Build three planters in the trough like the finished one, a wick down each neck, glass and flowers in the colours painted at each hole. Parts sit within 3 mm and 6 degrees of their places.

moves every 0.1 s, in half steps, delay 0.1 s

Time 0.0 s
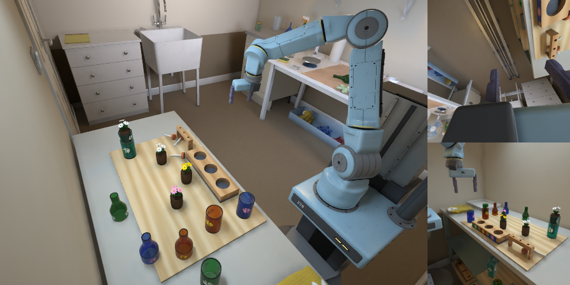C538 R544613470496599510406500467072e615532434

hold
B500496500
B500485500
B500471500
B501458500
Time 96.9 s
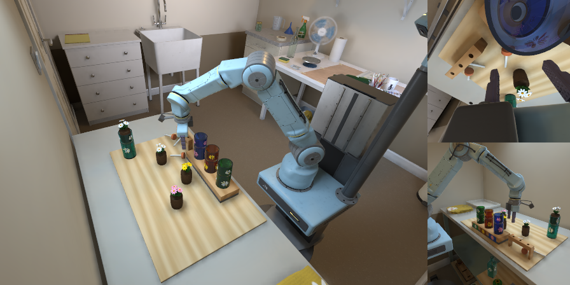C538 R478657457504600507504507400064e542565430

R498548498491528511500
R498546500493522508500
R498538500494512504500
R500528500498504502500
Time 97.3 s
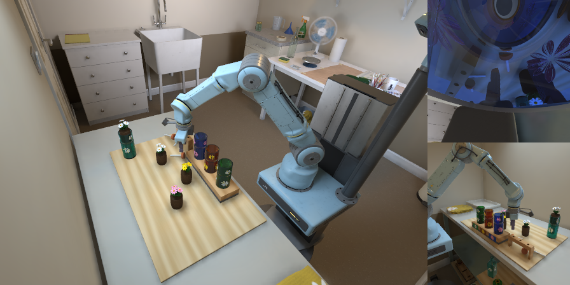C538 R477668457498600501485500401046e538568432

R500514500
R500504500500500500500
hold
hold
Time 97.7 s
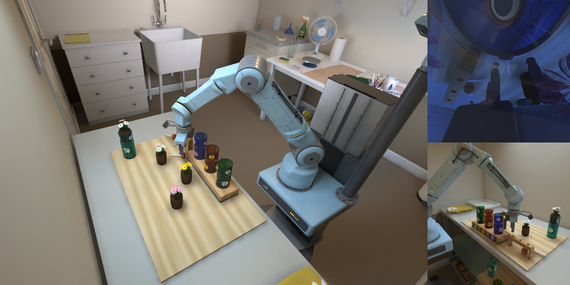C538 R477670457498600500484500401046e537569432

hold
R500520504500500498500
R501542510500500496500
R498550506
R498544500
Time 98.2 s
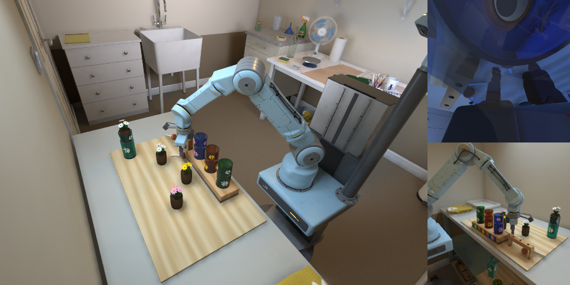C538 R477675458499600500484500401046e534572433

R500532496
R500520496
R500510496
hold
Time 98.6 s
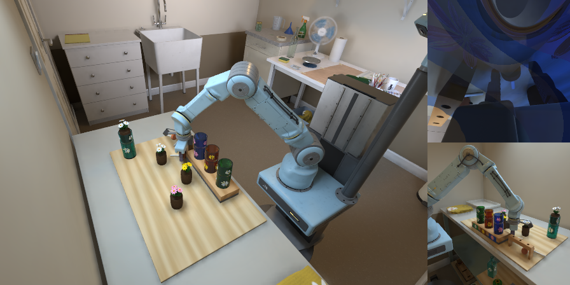C538 R477682458500600500484500401046e531576433

hold
R500500500500500500484
hold
hold
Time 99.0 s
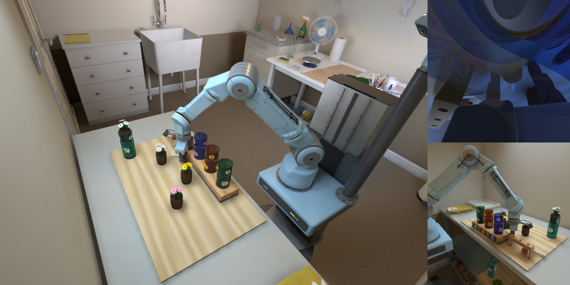C538 R477683458500600500484500401042e530576433

hold
R500500500500500500497
hold
R500500500500500500496
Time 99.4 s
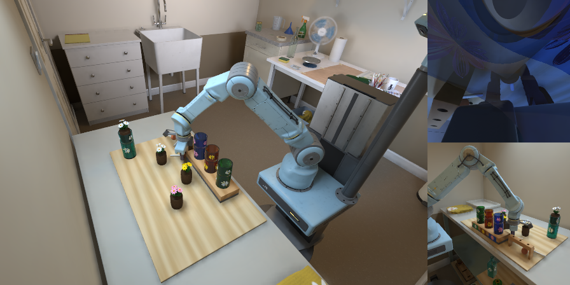C538 R477683458500600500484500401030e530576433

R500500500500500500509
hold
hold
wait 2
R502482500
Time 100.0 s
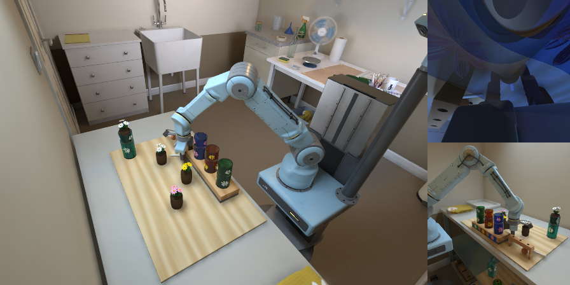C538 R477683458500600500484500401030e530576433

R502460500500498498500
R502438500503492488500
R502424502509486479500e515484483
R506424502512484473500e509490483
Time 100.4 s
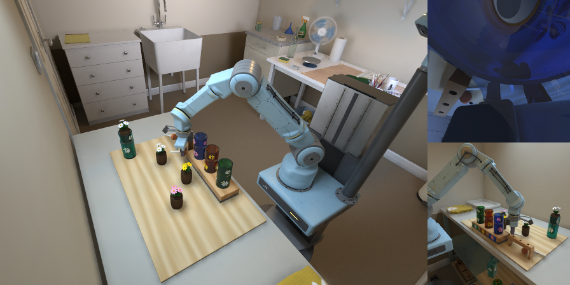C538 R477675458503600501487501401030e533573432

R508428503512482469500
R508434499512480469500
R508432499512480469500
R508432499512480467500
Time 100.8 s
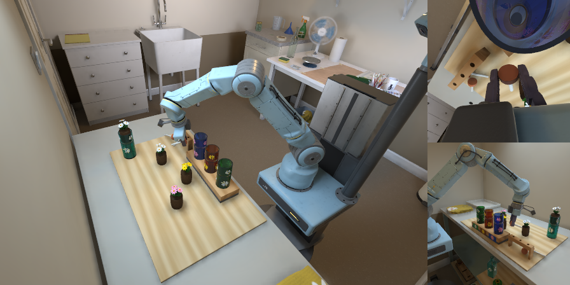C538 R479659458523597511502511401030e534572428

R508434501512480467500
R510434499512480469500
R512432497512480469500
R512432497512480467500
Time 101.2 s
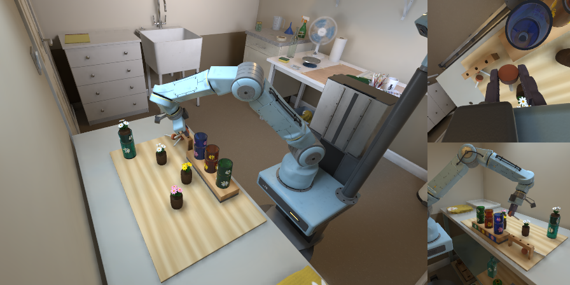C538 R481644458541588524520517404030e533573424

R512434495512480467500
R514434495512480469500
R514432495512480469500
R516432495512480469500
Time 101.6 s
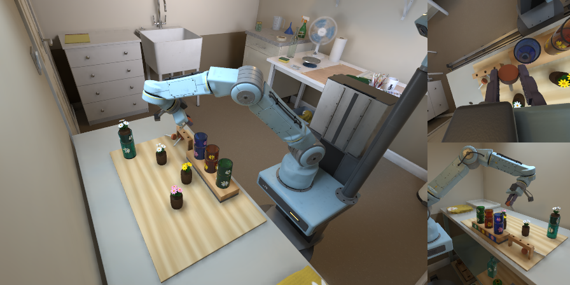C538 R484630457555574539538519410030e533574420

R518434493512480467500
R521434491512478467500
R523442486512480467500
R529468482512480469500
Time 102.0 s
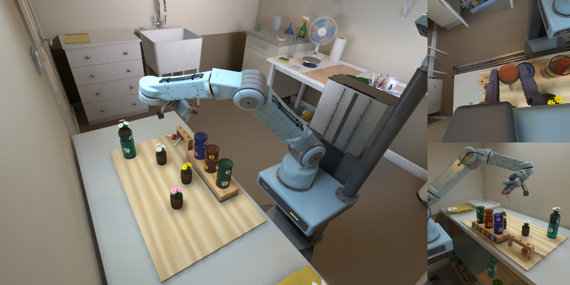C538 R488615456563556554556516419030e534574412

R531500480512480469500e520490469
R525528486512480469500
R514548495512480469500
R504558498510484473500
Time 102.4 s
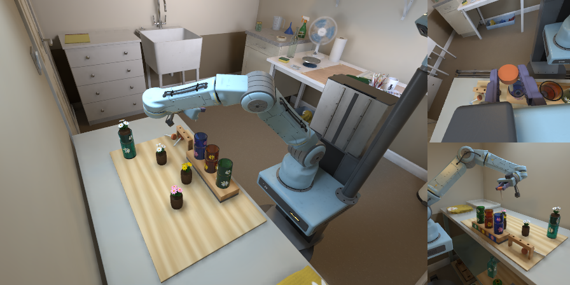C538 R494613452564536568570508429030e538573406

R502554500507488480500
R502542500503492490500
R502530500502496496500
R500516500
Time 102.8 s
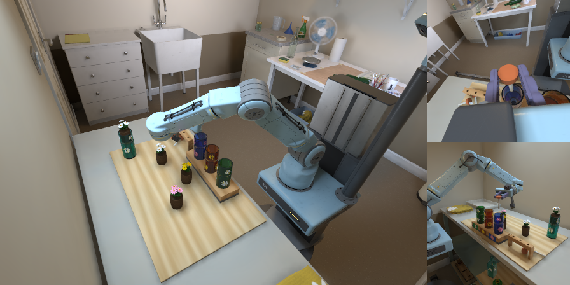C538 R495624452562522576577501437030e535577402

hold
hold
hold
hold
